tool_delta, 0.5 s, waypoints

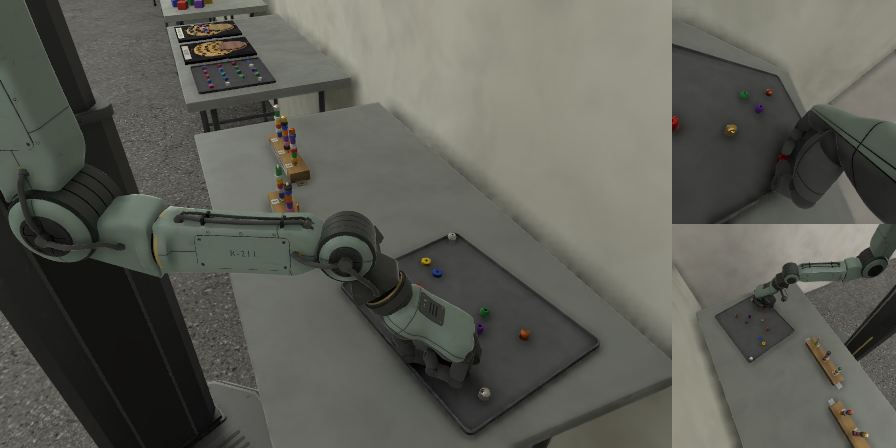R 132 587 407, 2 100 -1, 96 -3 -28, 3, tips 22 39 129, 24 69 130, 8 52 89, -13 49 79. Base. Camera 594, -2 61 79, 100 3 0

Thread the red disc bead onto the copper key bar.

R504495469500500500497t501507497i501494498m500500492r500500493 B500500500
